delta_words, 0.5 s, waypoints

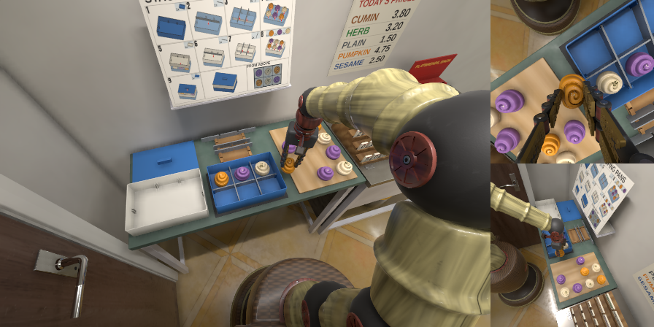R 171 641 458, -5 100 2, -97 -6 23, 36. Base. Camera 769, 0 82 57, 100 0 0

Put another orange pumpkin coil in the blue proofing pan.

R left 71 down 9 near 49 cw 15 tipleft 1 close 2 B501500500
